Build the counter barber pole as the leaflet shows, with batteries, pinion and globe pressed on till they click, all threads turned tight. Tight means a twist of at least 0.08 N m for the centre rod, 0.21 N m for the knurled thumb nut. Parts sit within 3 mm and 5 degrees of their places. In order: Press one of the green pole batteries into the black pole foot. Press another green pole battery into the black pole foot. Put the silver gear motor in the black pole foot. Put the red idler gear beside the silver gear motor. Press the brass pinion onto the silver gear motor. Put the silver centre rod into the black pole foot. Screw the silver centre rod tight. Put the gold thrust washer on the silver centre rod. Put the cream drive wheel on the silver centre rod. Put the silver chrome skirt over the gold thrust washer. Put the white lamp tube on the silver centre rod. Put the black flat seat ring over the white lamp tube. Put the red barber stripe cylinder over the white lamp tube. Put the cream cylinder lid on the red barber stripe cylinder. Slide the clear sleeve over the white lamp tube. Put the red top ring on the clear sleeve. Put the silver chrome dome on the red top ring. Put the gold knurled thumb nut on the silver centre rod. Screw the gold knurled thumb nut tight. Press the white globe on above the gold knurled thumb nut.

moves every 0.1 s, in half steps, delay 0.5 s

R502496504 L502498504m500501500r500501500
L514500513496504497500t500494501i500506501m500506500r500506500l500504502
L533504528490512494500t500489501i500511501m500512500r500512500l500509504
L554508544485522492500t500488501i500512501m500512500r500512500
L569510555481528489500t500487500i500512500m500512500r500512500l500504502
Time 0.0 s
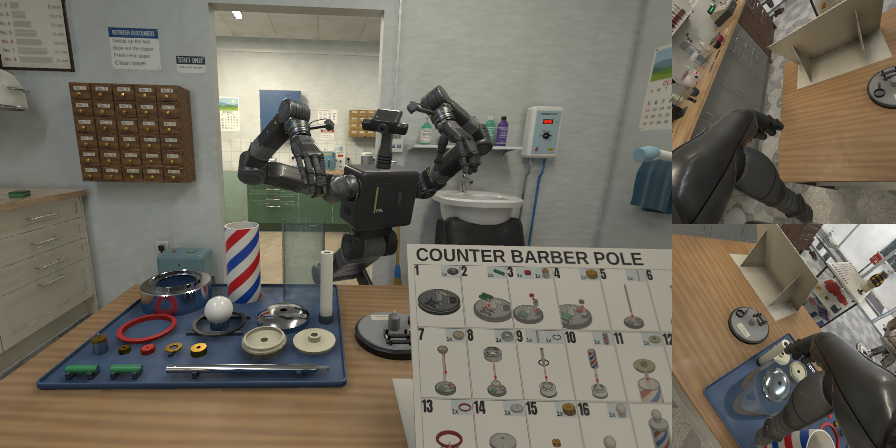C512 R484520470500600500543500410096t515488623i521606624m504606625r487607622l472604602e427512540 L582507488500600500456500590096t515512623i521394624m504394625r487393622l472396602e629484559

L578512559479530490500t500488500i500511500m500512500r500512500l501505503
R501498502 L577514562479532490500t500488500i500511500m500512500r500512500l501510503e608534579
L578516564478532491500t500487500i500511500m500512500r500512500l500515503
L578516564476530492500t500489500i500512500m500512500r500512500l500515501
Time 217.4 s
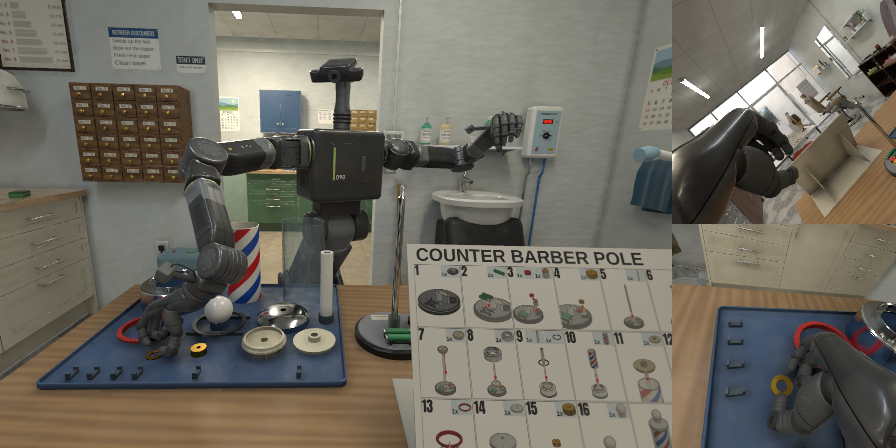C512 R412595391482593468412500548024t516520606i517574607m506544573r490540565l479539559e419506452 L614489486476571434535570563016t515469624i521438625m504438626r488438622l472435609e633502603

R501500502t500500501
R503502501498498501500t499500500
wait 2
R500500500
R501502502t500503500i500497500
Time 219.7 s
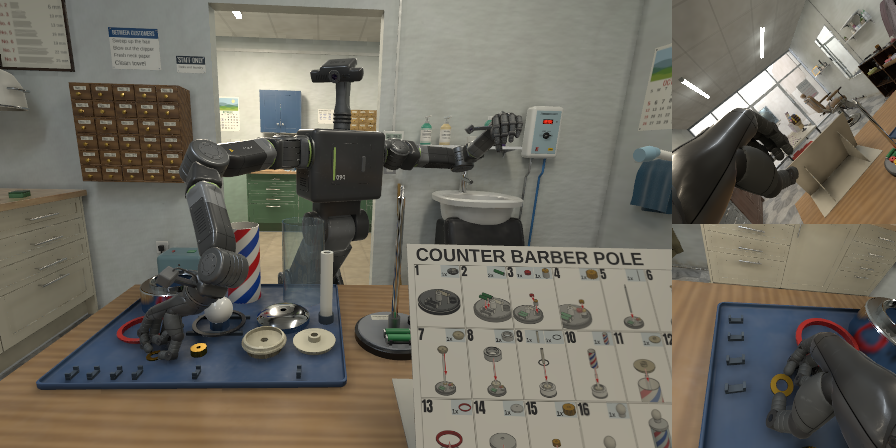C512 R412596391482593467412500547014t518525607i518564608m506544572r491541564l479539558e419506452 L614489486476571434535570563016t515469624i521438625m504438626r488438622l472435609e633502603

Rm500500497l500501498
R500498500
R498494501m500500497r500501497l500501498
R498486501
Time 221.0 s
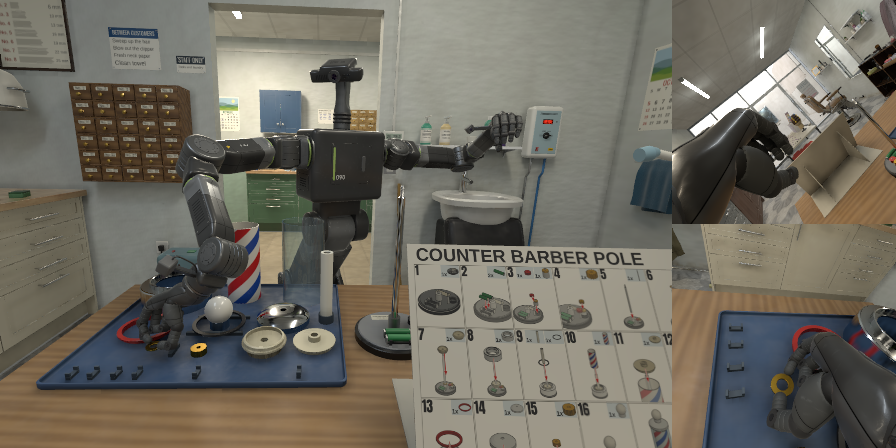C512 R413587391483593466411500545015t517525606i517564608m506544565r490542558l478541553e413501455 L614489486476571434535570563016t515469624i521438625m504438626r488438622l472435609e633502603

R540388508498474501500t500504499i501494498m500500497r500501498l500501498
R545386508500474500500t500504498i501493497m500500497e486468516
R548390509500472500500r499501498e492466511
R557394511498472501500m500501499e497464508
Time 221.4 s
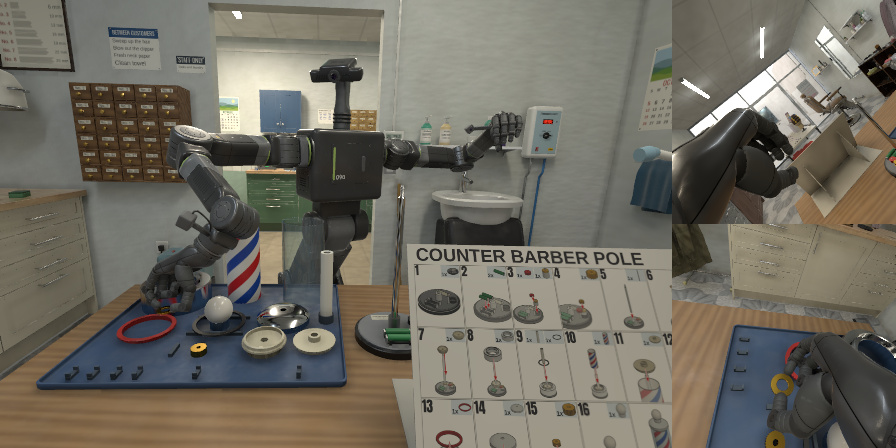C512 R421567393489592463405500530014t517525606i518564608m506544567r490542559l479540554e406495460 L614489486476571434535570563016t515469624i521438625m504438626r488438622l472435609e633502603

R565402514498470501500l500501499
R575410515498470501500
R584414515499470498500
R594426517499470498500t499502498i501495498
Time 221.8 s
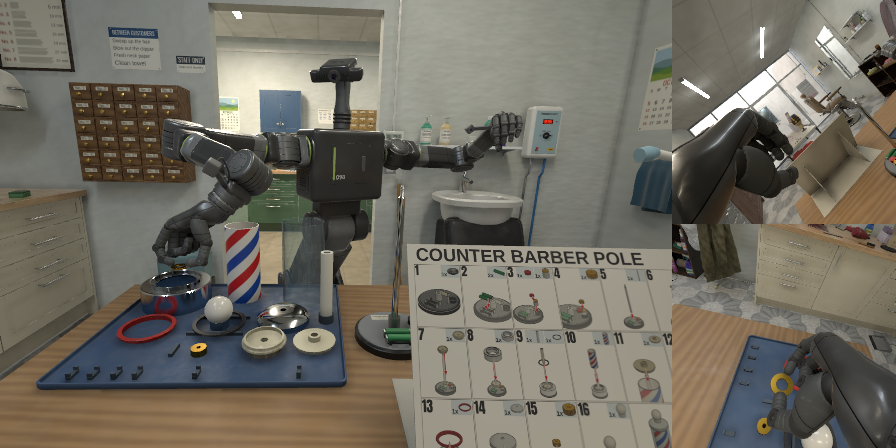C512 R429546394495592461401500513014t518526607i517565608m506544564r490542557l478541552e402489464 L614489486476571434535570563016t515469624i521438625m504438626r488438622l472435609e633502603

R600438519499470498500t499500498i501496498m500499501r500500501l501499501
R607450519498470501500m500499503r500499502l501499502
R609462520498472501500r500499503l501499503e552460475
R614470520499472498500m500500503e560456476
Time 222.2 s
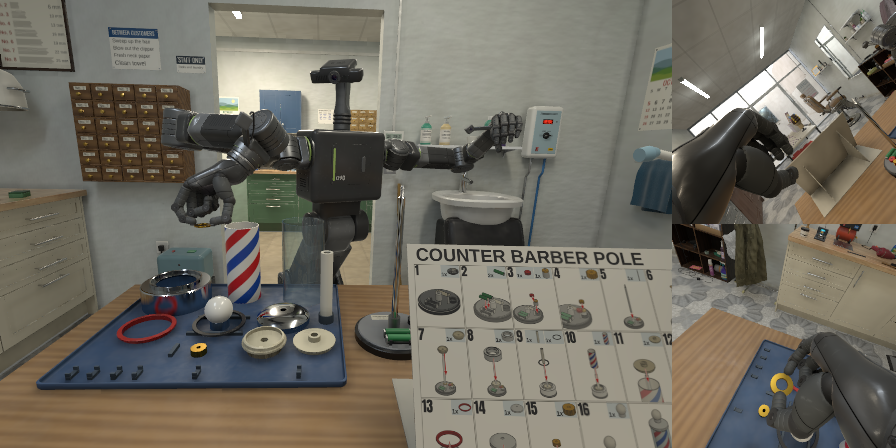C512 R442528396502592460400500494014t518526607i517565608m506545563r489543556l478542551e404483463 L614489486476571434535570563016t515469624i521438625m504438626r488438622l472435609e633502603

R614476520499474498500e564448480
R615482522499474498500e568450483
R612484521499474498500e570458484
R615482522499472498500e572468483
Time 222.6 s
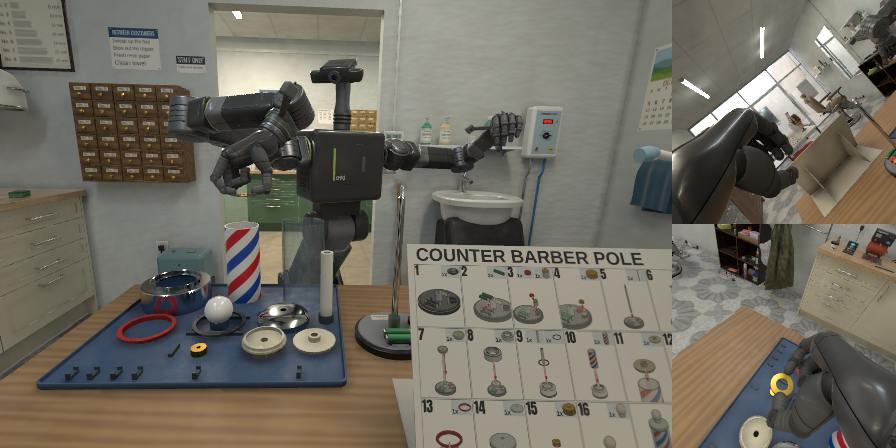C512 R461516400510591460403500474014t517525606i518564608m506544565r490542558l478541552e413477459 L614489486476571434535570563016t515469624i521438625m504438626r488438622l472435609e633502603

R614484520499472498500e575476484
R615488522499474498500l500499500e578480485
R614492520499474498500t499501500e579484488
R615492522499474498500t499502499
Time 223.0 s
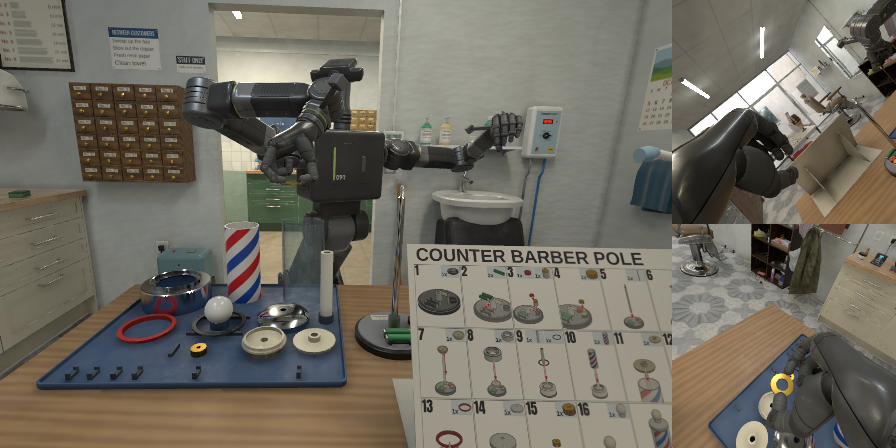C512 R483512404518591462409500458015t517525606i518564608m506544567r490542560l479541554e425468455 L614489486476571434535570563016t515469624i521438625m504438626r488438622l472435609e633502603

R612494521499474498500i501495498m500500499
R600496519499476498500t500503499m500500498r500500499l501501499
R580496515499480498500t500504499i501494498m500500497r500501498l501501498
R550498510499486498500t500504498i501494497r500501497
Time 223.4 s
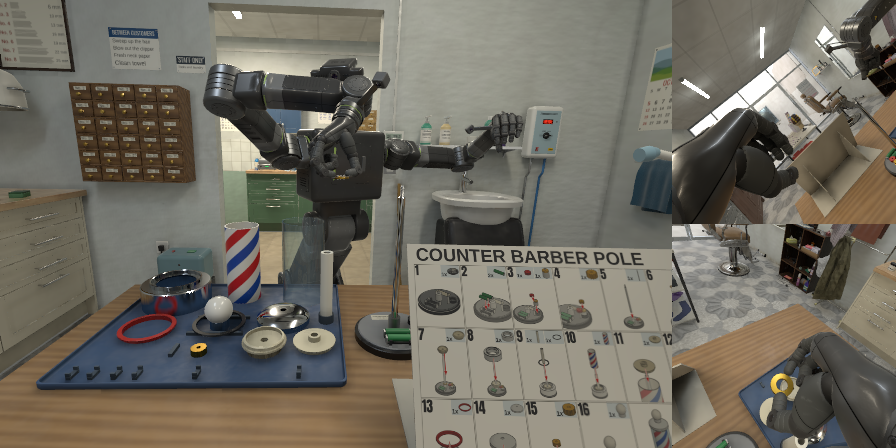C512 R506510407524590465418500443015t517525606i518564608m506544567r490542560l478541554e440463452 L614489486476571434535570563016t515469624i521438625m504438626r488438622l472435609e633502603

R521498505t499502498i500495498
Rt499500498i500496498m500500501r500499500
R496498500m500500502r500499502l500500501
Rl500499502
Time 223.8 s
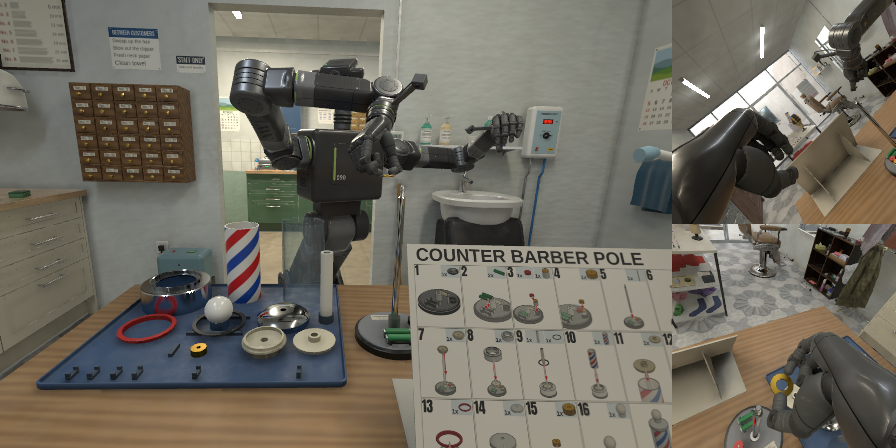C512 R527509411530590469428500431014t517525607i518564608m506544566r490542559l478541554e454462451 L615489486476571434535570563016t515469624i521438625m504438626r488438622l472435609e633502603

R498498501m500500502r500500502
hold
R496510502
R494526501
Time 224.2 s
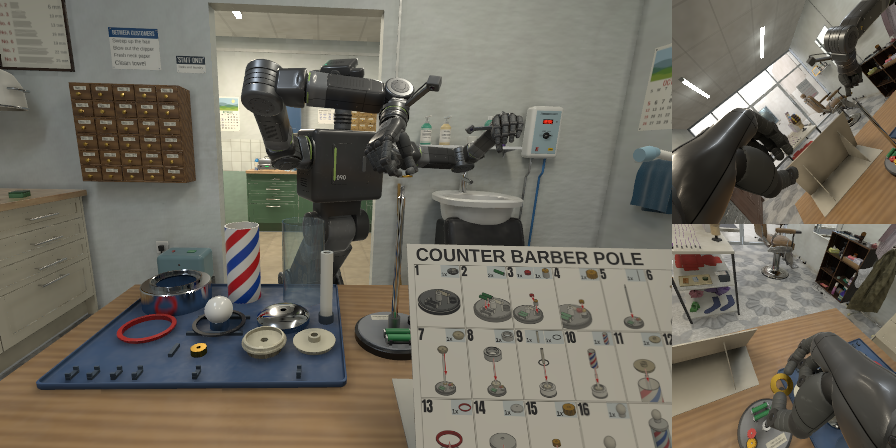C512 R532509412532590470431500428015t517525606i518564608m506544565r490542558l479541552e456462451 L614489486476571434535570563016t515469624i521438625m504438626r488438622l472435609e633502603

R493542499
R496546500
R497536499
R498518501
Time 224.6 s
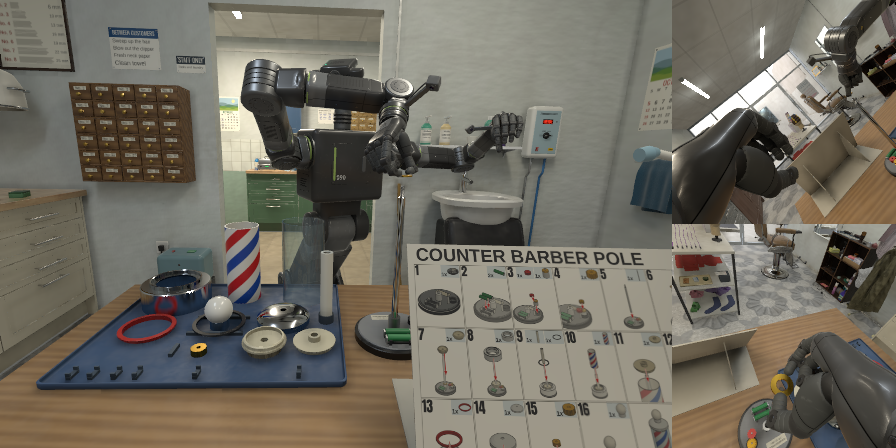C512 R532509412532590470431500428015t517524606i518564608m506544567r490541560l478540554e456462451 L615489486476571434535570563016t515469624i521438625m504438626r488438622l472435609e633502603

hold
R496498502
hold
hold
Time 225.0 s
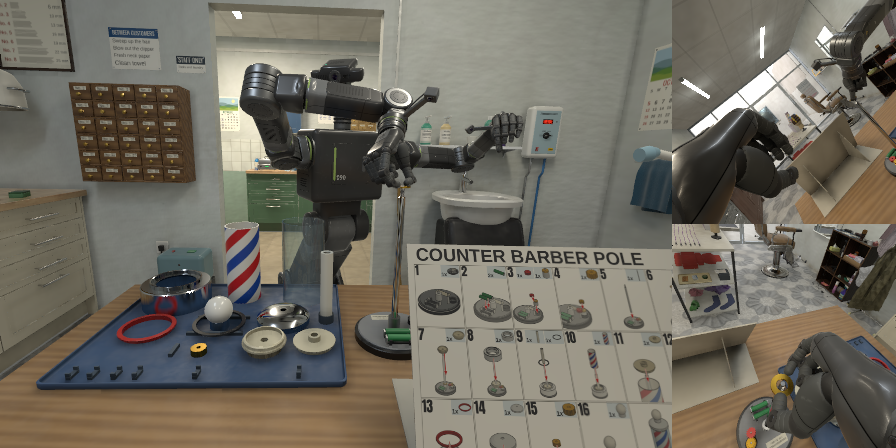C512 R532517412532590470431500428015t517524606i518564608m506544567r490541560l478540554e456466449 L614489486476571434535570563016t515469624i521438625m504438626r488438622l472435609e633502603

hold
hold
R496498500
hold
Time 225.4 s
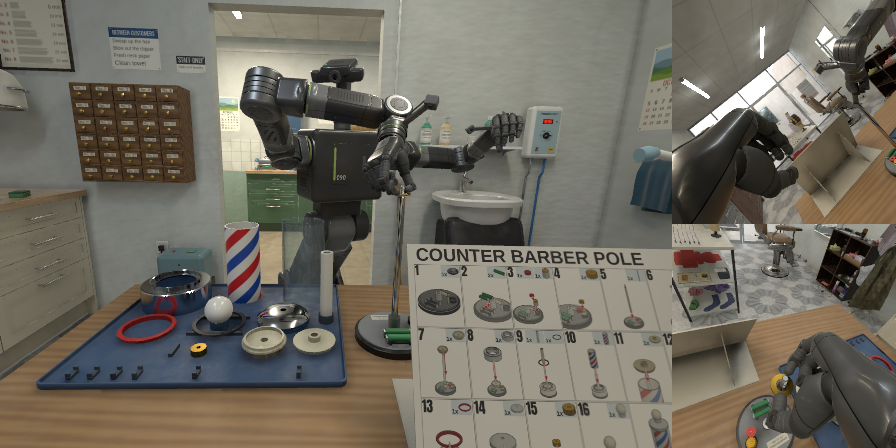C512 R532518412532590470431500428015t517524606i518564608m506544567r490541560l478540554e456466449 L615489486476571434535570563016t515469624i521438625m504438626r488438622l472435609e633502603

hold
R497498499
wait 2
R497506499
R496512500
R496514500
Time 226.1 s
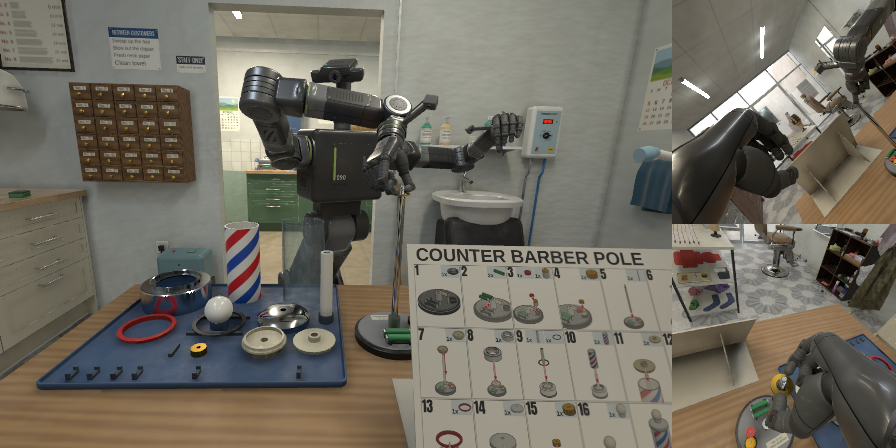C512 R531518412532590470431500428015t517524606i518564608m506544567r490541560l478540554e456466449 L615489486476571434535570563016t515469624i521438625m504438626r488438622l472435609e633502603

R496512500
hold
hold
hold
R497524499
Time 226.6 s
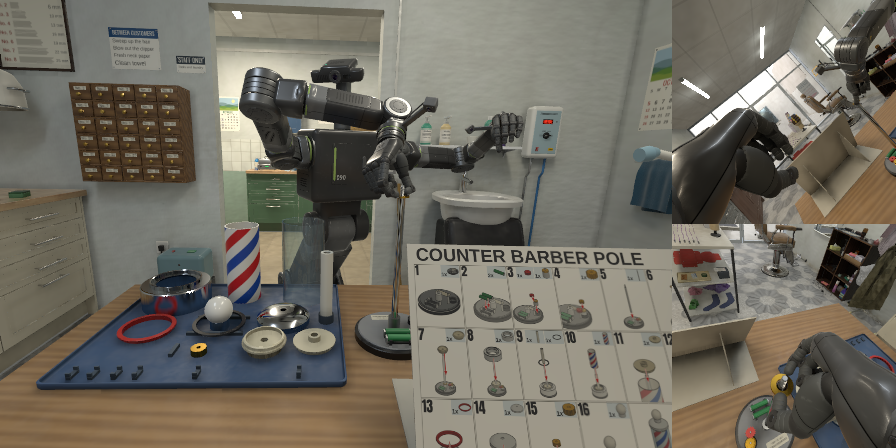C512 R531520412532590470431500428015t517524606i518564608m506544567r490541560l478540554e456467448 L615489486476571434535570563016t515469624i521438625m504438626r488438622l472435609e633502603

R497552499t501502500
R498584501
R498594501e516538487
R498604501
R497604499
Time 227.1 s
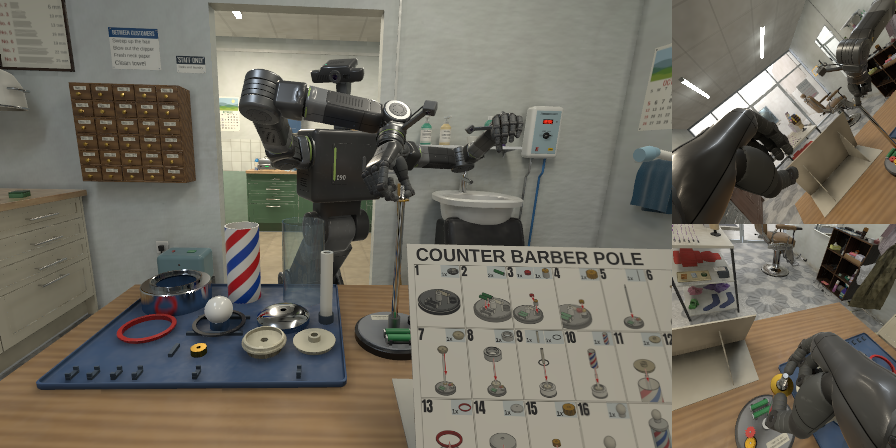C512 R531522412532590470431500428015t517524606i518564608m506544567r490541560l478540554e456468448 L615489486476571434535570563016t515469624i521438625m504438626r488438622l472435609e633502603

R497606499
R497606499
R496606500
R498604501
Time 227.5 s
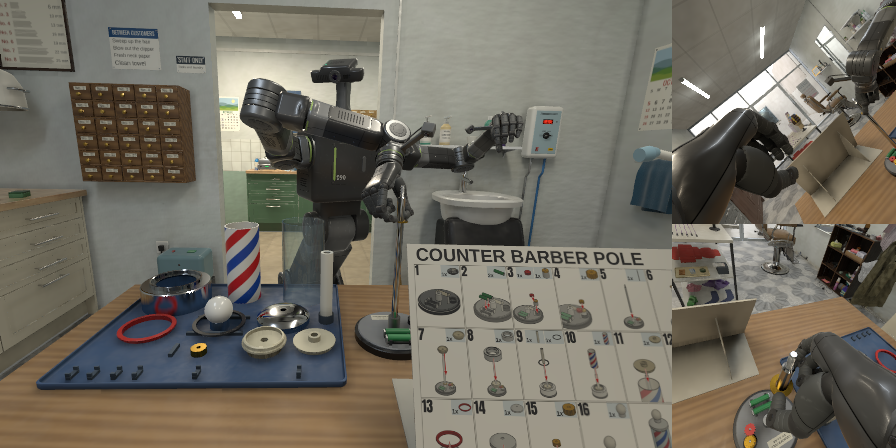C512 R531539412532590470431500428014t518525608i518564608m506544567r490541560l478540554e458475446 L615489486476571434535570563016t515469624i521438625m504438626r488438622l472435609e633502603

R498604501
R498600501
R497580499
R496560500t499501499
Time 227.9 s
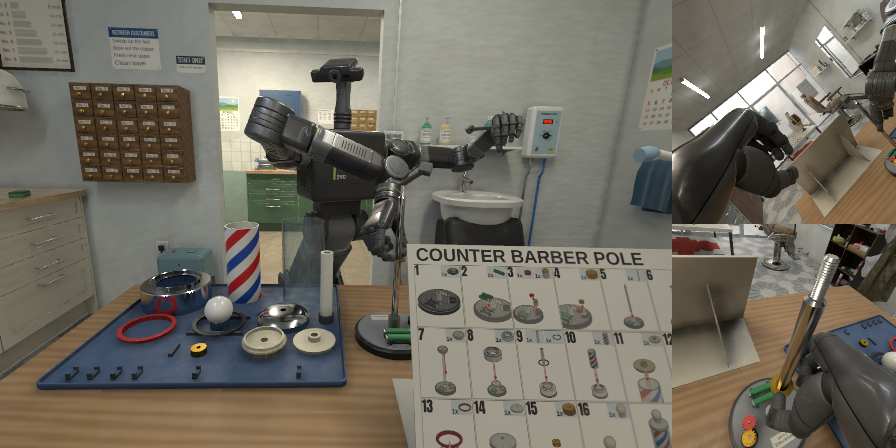C512 R531557412532590470431500428014t518525608i518564608m506544567r490541560l478540554e462486443 L615489486476571434535570563016t515469624i521438625m504438626r488438622l472435609e633502603

R496538502
R498526501
R498512501t499502498
hold
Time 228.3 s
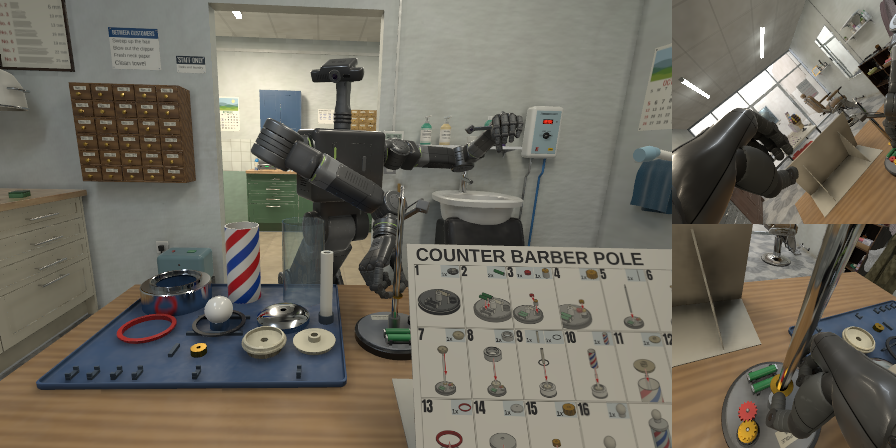C512 R531577412532590470431500428014t518525608i518564608m506544567r490541560l478540554e466498443 L615489486476571434535570563016t515469624i521438625m504438626r488438622l472435609e633502603

hold
Rt499501499i500498499
Rt500501500i500499500
Rt500499500i500501500
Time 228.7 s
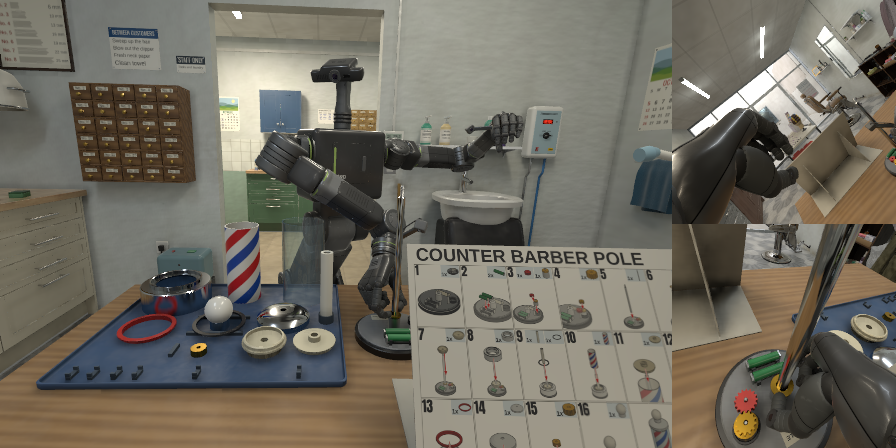C512 R531584412532590470431500428014t518525607i518564607m506544567r490541560l478540554e467502443 L615489486476571434535570563016t515469624i521438625m504438626r488438622l472435609e633502603

Rt500498500
Rt500497500i500502500
Rt499494500i499508500m500500502r500500502l500500502
Ri499509500m500499504
Rt499498500m500499505r500500503
Rm500500504l500500502
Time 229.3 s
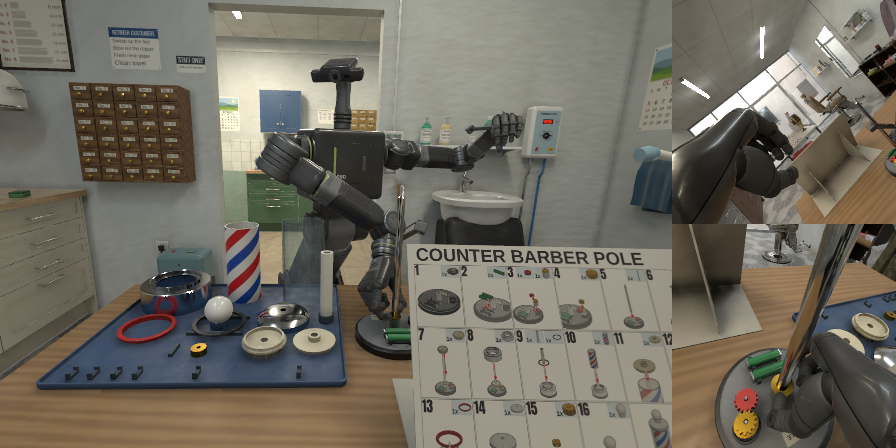C512 R531585412532590470431500428016t518523607i518565608m506544567r490541560l478540554e467502443 L615489486476571434535570563016t515469624i521438625m504438626r488438622l472435609e633502603

Rt500501499m500500503r500500502
Rr500500502
Rl501500502
hold
Rr500499501
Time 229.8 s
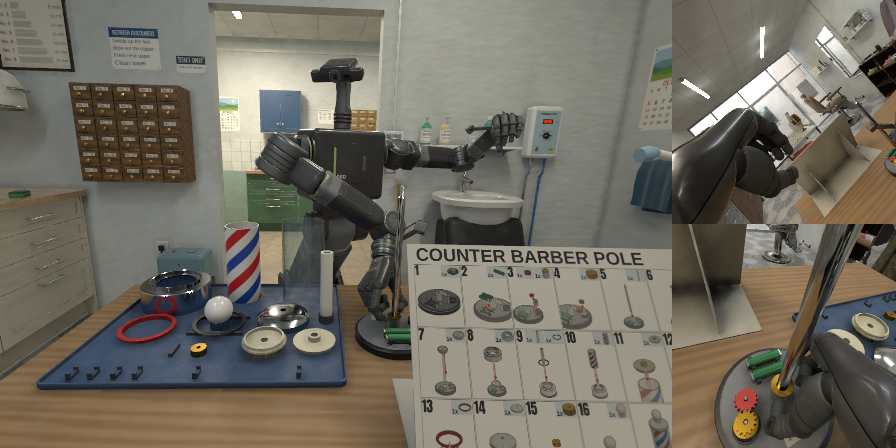C512 R531585412532590470431500428025t517519607i517574608m506544573r490541563l478540557e467502443 L615489486476571434535570563016t515469624i521438625m504438626r488438622l472435609e633502603

R496498502l500499501
R486498512r500499501e495492498
R472498524
R461498534
R461494534l501500500
R469484527
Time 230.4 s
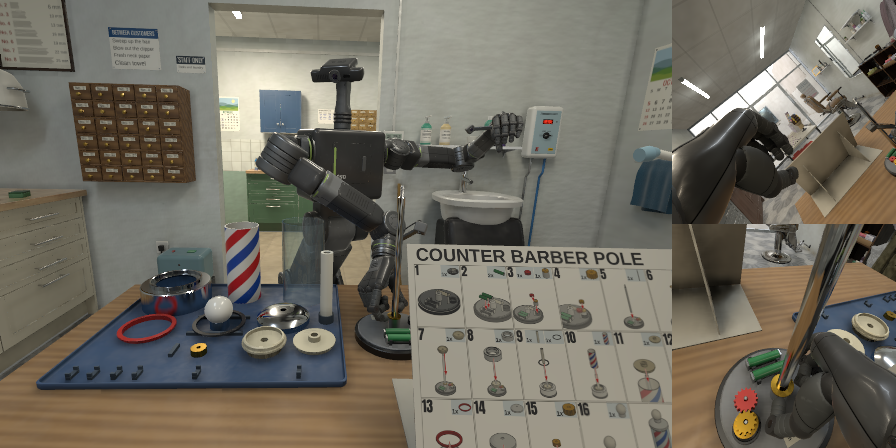C512 R531585412532590470431500428024t517519606i517574608m506543574r490541565l478539559e467502443 L615489486476571434535570563016t515469624i521438625m504438626r488438622l472435609e633502603

R478474518
R488476508
hold
hold
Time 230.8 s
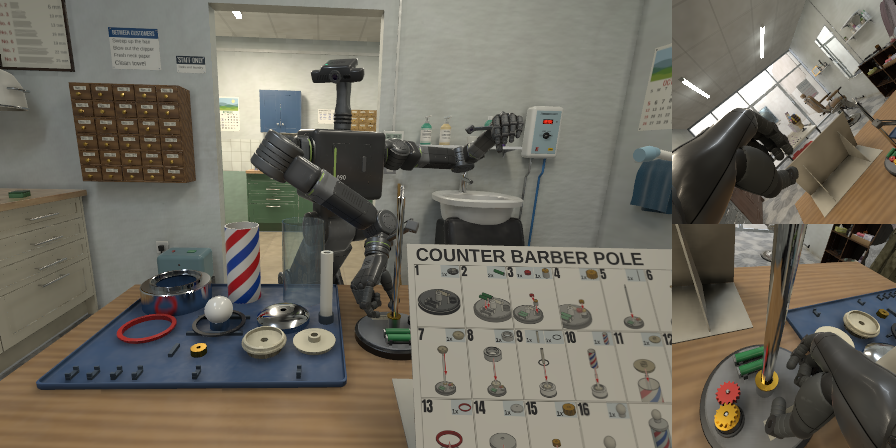C512 R526584417532590470431500427024t517519606i517574608m506543574r490540566l478539560e463500443 L615489486476571434535570563016t515469624i521438625m504438626r488438622l472435609e633502603

hold
hold
hold
R496498502t500498504i499503506
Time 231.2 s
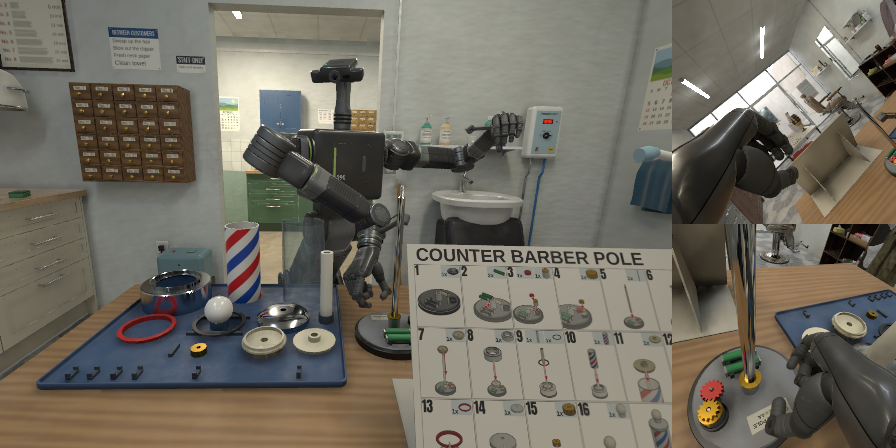C512 R523581419532590470431500428024t517519606i517574608m506543574r490540566l479539560e460498443 L615489486476571434535570563016t515469624i521438625m504438626r488438622l472435609e633502603

Rt502491513i498513514
Rt501480517i498524516
Rt498473512i500526509
Rt500479505
Rt498488500i501507499
Rt498495499
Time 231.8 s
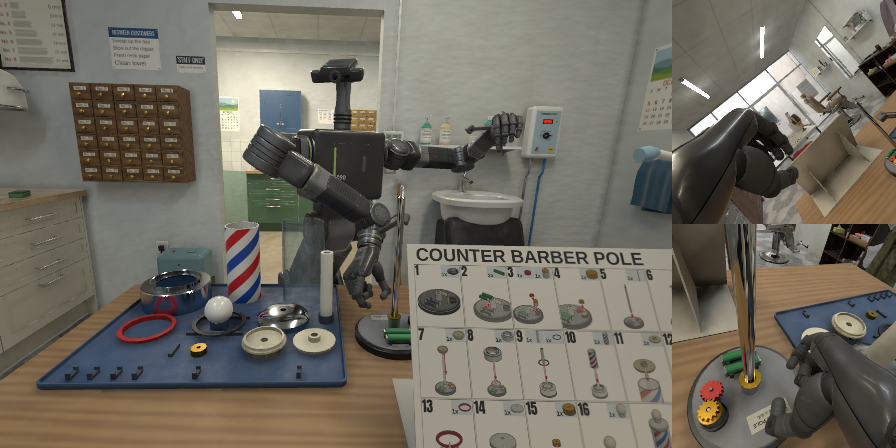C512 R523581419532590470431500428030t517517611i515579615m506543574r490540566l479539560e460498443 L615489486476571434535570563016t515469624i521438625m504438626r488438622l472435609e633502603

hold
R498494501500502500500t499502501i500497501
R497472499500508500500t500504501i500496501
R496446500500518500500t500501501i500498501
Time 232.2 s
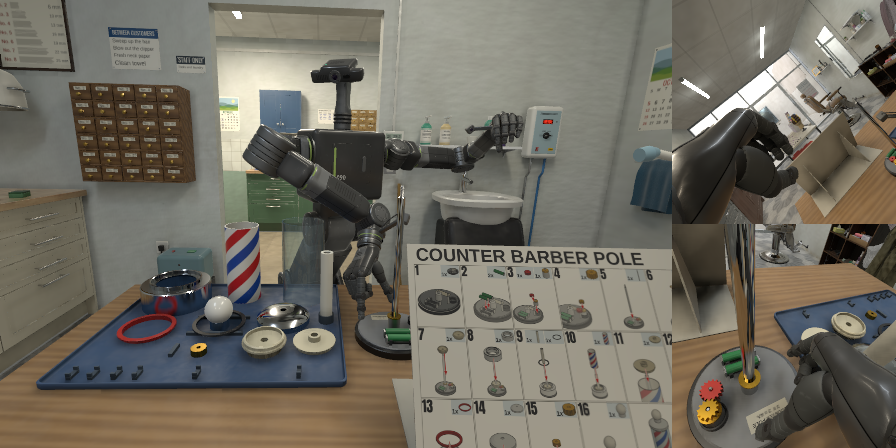C512 R523581419532590470431500428071t516488623i515606624m506543574r490540566l479539560e460498443 L615489486476571434535570563016t515469624i521438625m504438626r488438622l472435609e633502603

R495414498500528500500t500501500
R491396500500534500500
R490382498500538500500t500501500
R487382497501540502500
R476386492501544502500e506428512
R461394486501546502500e506412520
